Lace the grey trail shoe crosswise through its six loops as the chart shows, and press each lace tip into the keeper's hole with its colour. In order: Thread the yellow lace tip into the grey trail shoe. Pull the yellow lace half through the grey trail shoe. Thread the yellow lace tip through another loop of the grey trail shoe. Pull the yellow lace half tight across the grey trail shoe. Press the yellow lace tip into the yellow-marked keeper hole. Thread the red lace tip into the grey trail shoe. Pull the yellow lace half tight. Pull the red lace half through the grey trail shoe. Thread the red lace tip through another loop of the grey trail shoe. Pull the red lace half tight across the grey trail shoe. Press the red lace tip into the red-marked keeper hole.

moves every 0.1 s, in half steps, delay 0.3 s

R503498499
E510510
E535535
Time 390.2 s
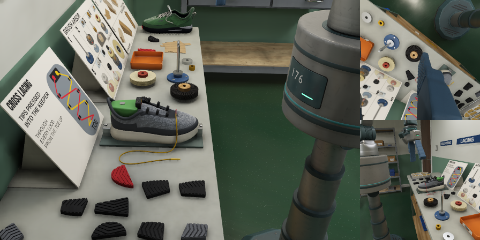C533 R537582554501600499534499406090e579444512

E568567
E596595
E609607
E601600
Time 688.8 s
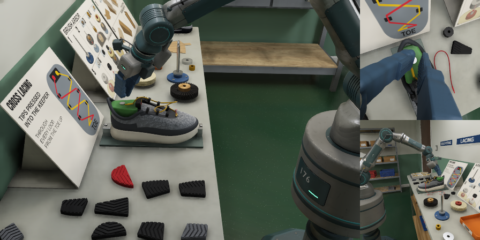C533 R465629482465590527563502577011e577536470

R532492513499580497500
R532494512501580498500
R532494513500578500500
R532492512500578500500
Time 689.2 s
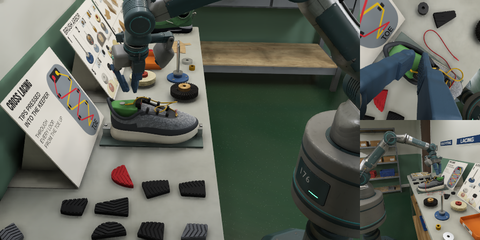C533 R470627484486594531593501537011e570541470

R532494511500578500500
R530496510498578501500
R529494511498574501500
R519494507499546498500
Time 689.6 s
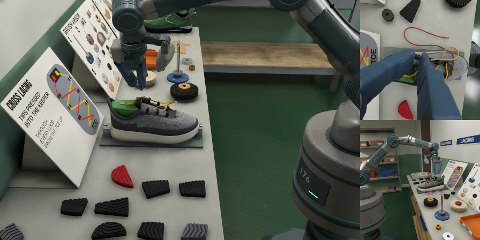C533 R477625487509594533596501472011e565547471

R508498501500516497500
hold
hold
R499496493501530507540
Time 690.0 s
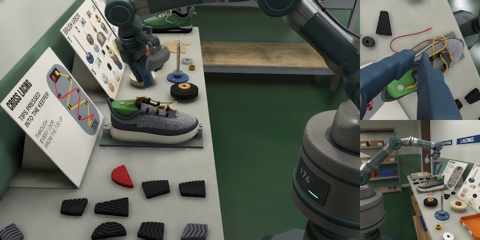C533 R482625490523594524571500430011e561551474

R491496486504560513540
R487496484506572512540
R486496485504572512540
R488496486505572515538
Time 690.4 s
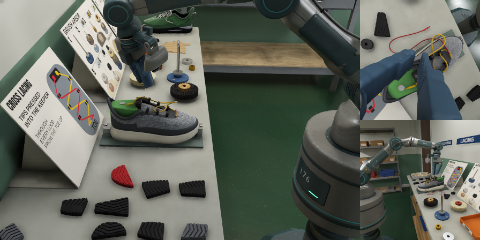C533 R482625489525594524569500428011e561552474

R487494486505572514500
R486494482504572515500
R484500482504572514500
R483500484504572514500
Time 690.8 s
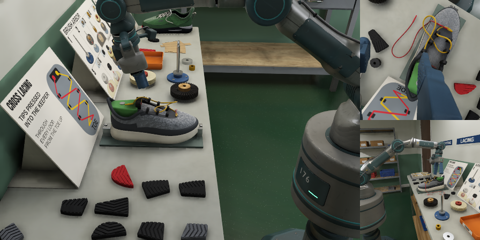C533 R478625486525596513515509402089e557556476

R483502486504572513500
R483504486504572514500
R483504487504572514500
R480508488504572515500
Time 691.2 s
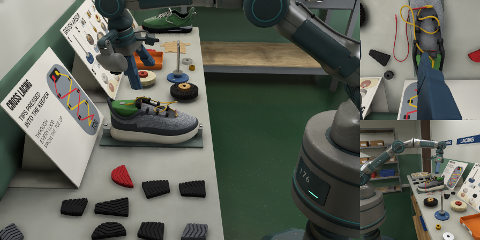C533 R474624482521598504461512409090e556558477

R477510487505572515500
R477512487504572515500
R478510487505570513500
R482512490504558512500
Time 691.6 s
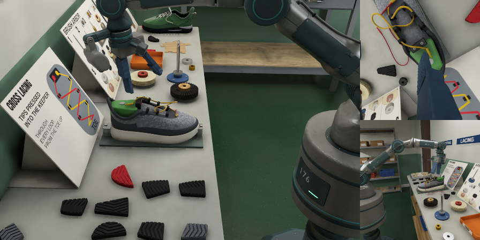C533 R470626480513599500423510438090e557557477

R487516493504542509500
R496520496501522506500
R500524498
R502514500
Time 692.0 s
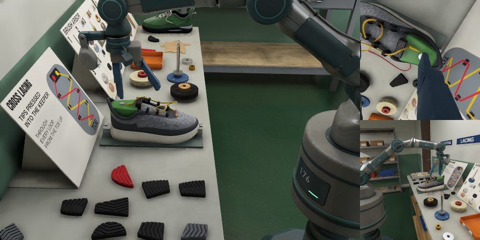C533 R464630478502600499401502490090e558556476

hold
hold
hold
R504500498
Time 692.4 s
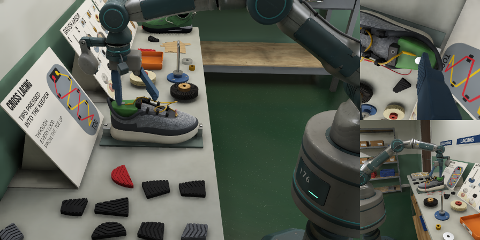C533 R463635477500600500400500500090e558556476

R504506498
R504508498
R504506498
R504504500
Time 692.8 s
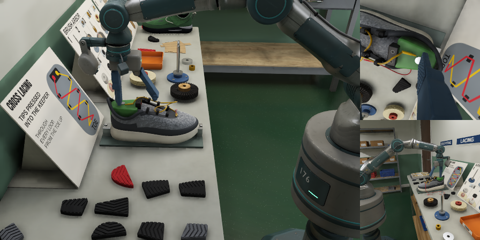C533 R463635477500600500400500500090e558556476

hold
hold
R506502500500500508500
R506500500500500518500
R510498500502500516500
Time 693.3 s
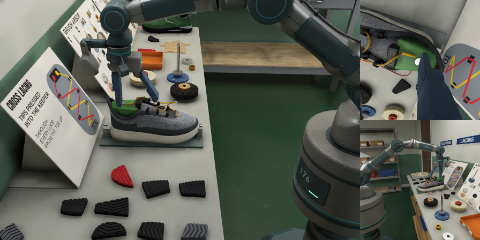C533 R463636477500600500400500500090e558556476

R512498500502500508500
R510498498
R512498498
R514498500
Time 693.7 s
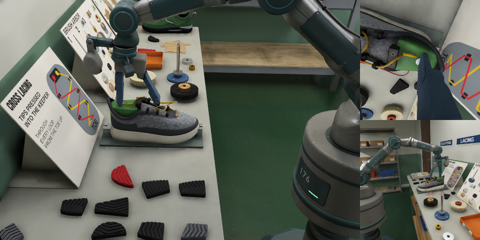C533 R464636477491600500400491500090e563549476

R514498500
R512498500
R512500500
hold
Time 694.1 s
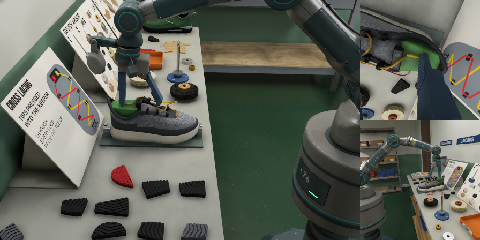C533 R465636477489599500401489500090e565547476

hold
hold
hold
hold
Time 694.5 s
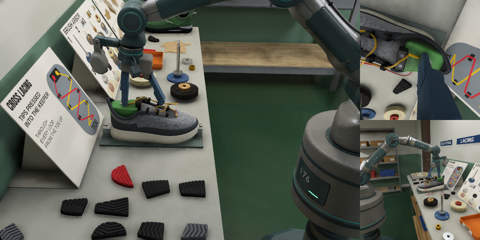C533 R467636478489599500401489500090e566545476

R500492498
R496484498
R494470498
R498462500500496502500
R502464500504474508500
R504472498510448512500
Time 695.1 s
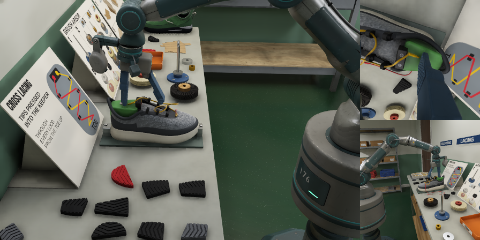C533 R467634477490599500401490500090e566546476

R508480495513432517500
R511482496513426519500
R511484498513424519500
R509488496513424518500
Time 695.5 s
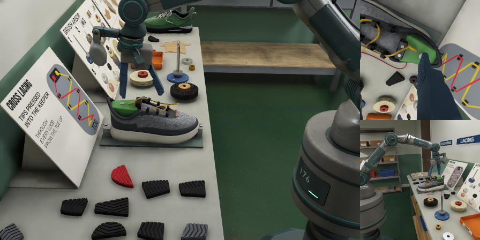C533 R466628478485599501403485480090e569542475

R509492494515424518500
R510492495513424518500
R509492495512424518500
R509492495514424520500
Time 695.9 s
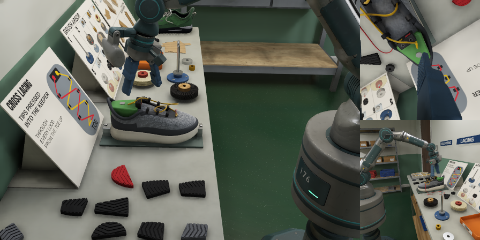C533 R468626477471596497432477430090e578535476

R510494492514422518500
R508496492513422518500
R507496491514424519500
R509498491515424519500
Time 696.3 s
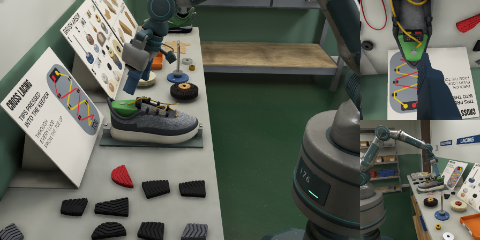C533 R469625476462592487485480403090e583531478

R510496490514422518500
R509498493513428516500
R506498494507456511500
R505498497502484504500
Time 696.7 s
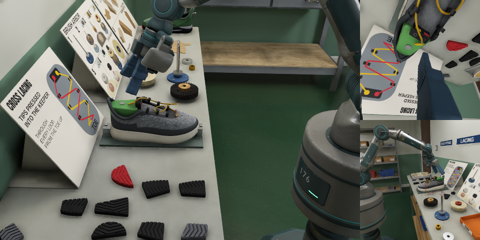C533 R470624474461588473542491410090e583531481

hold
hold
R507500504513504496460
R513502510525506489460
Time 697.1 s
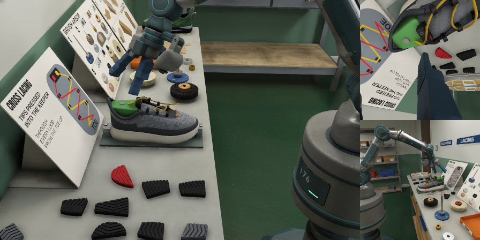C533 R471624473465587465571500430090e582532483

R516502510531506489460
R514502511533506487460
R516502513533508487460
R516502513533508487462
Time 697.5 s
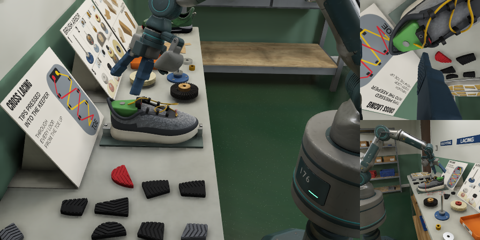C533 R473625474467591473570504428082e582532481

R516500513532506490500
R517500514534506488500
R523502517545510482500
R525504521556512479500
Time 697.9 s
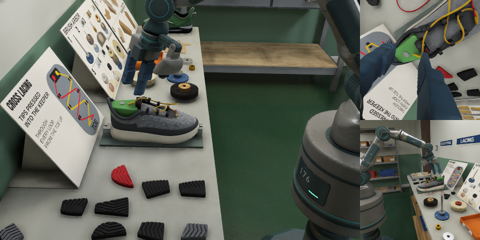C533 R475626477475597497567515427033e582532476

R524508519557512479500
R521512515551512481500
R520516511545510483500
R515520507538508486500
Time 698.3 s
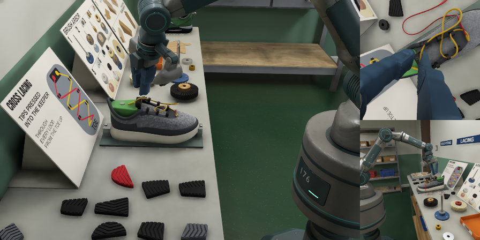C533 R479627481488595529565530430012e578535469

R510514503523506492500
hold
hold
hold
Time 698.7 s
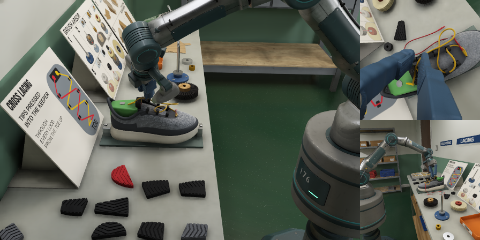C533 R483631484501581559565544438012e569543461

R503490492474480500540
R505480484451460499540
R506476485439454501540
R498488482441454501540
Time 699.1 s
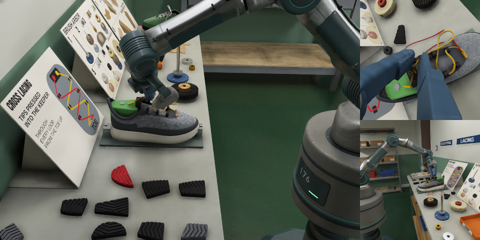C533 R483631484503578562565546439012e568545460

R491494484452462501540
R492496488462472502539
R494498490466476501500
R497498490467476502500
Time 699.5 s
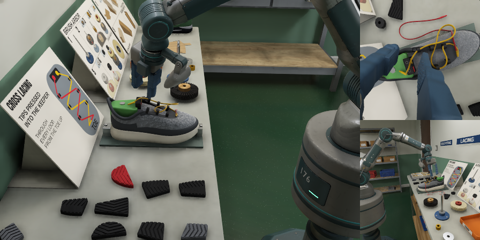C533 R483629481490596526583523448051e579534470

R496498486458468500500
R493498483446460501500
R490500484439454500500
R492500484440456501500
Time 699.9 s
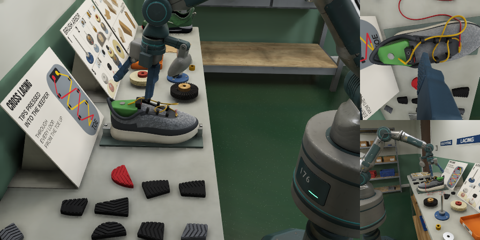C533 R481629478487599498592511462090e580533476

R496504487454466502500
R499508492470478501500
R502514498484490499500
R502516504
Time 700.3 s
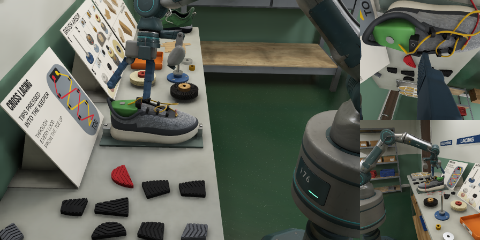C533 R479629475495589455600501490089e571542487

R502510512
R502502520
R502500524
R502498524
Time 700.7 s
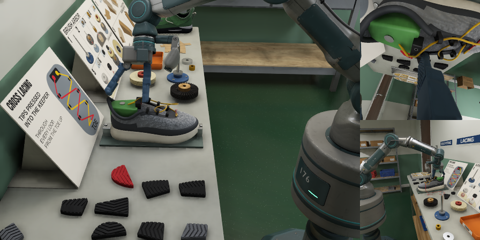C533 R478632475500582443600500500090e566548492

R502498522
R502500522
R502502520
R502502520
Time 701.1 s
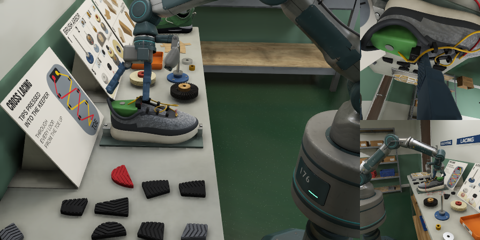C533 R478633479500582442600500500090e566549494

R502502518
R502504518
R502508518
R502510518
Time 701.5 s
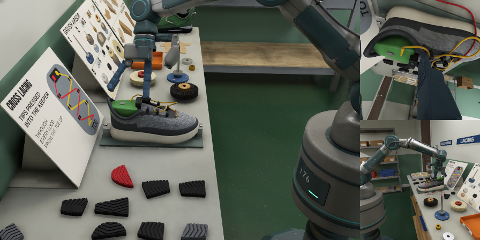C533 R478634484500582442600500500090e565551496

R504512516
R508510514
R516508514
R520504512
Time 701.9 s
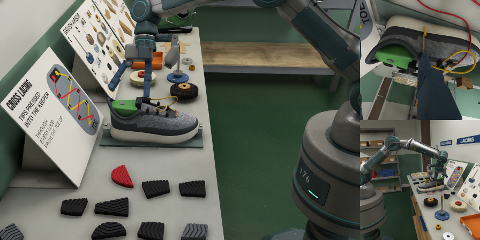C533 R478636488500582442600500500090e564553499

R514502506
hold
hold
hold
